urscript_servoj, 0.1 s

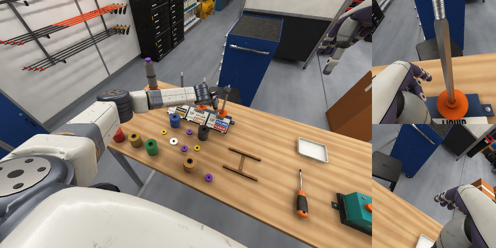R joints 99 32 -66 91 -113 98 -127, 611 -135 455, 0 0 -100, 100 0 0, 96, tips 15 -12 123, 21 106 124, 4 106 125, -13 107 122, -28 104 102. L joints 63 32 -79 77 38 -47 85, 704 121 79, 13 -40 -91, -95 -31 0, 61, tips 18 4 124, 14 -102 125, 7 -44 74, -10 -40 66, -22 -39 59. Torso joints 819. Base. Head 25 51. Camera 119 32 645, 57 27 -78, 43 -90 0
servoj([1.7342, 0.5629, -1.1578, 1.5949, -1.9750, 1.7099, -2.2225]) # right
rq_move(0) # right
set_thumb([0.015, -0.012, 0.123]) # right
set_index([0.021, 0.106, 0.124]) # right
set_middle([0.004, 0.106, 0.125]) # right
set_ring([-0.013, 0.107, 0.122]) # right
set_little([-0.028, 0.104, 0.102]) # right
servoj([1.0982, 0.5571, -1.3827, 1.3441, 0.6574, -0.8208, 1.4922]) # left
rq_move(92) # left
set_thumb([0.018, 0.004, 0.124]) # left
set_index([0.014, -0.102, 0.125]) # left
set_middle([0.007, -0.044, 0.074]) # left
set_ring([-0.010, -0.040, 0.066]) # left
set_little([-0.022, -0.039, 0.059]) # left
set_torso([0.819])
set_base([0.000, 0.000, 0.0000])
set_head([0.4410, 0.8882])

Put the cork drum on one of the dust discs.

rq_move(65) # left
set_thumb([0.016, 0.012, 0.124]) # left
set_index([0.015, -0.105, 0.124]) # left
set_little([-0.021, -0.039, 0.059]) # left
